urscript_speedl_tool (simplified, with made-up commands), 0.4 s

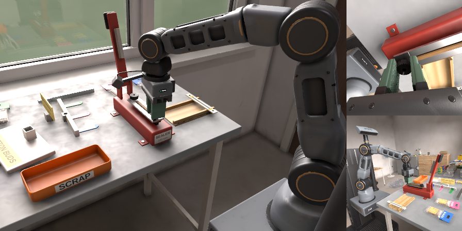R -27 416 691, 0 100 0, -40 0 92, 23. Camera 504, 3 53 85, 100 -5 0

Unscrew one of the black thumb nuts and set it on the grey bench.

speedl(in_tool([-0.001, 0.000, -0.003, 0.00, -0.01, -2.08]), a=5)
rq_move(255)
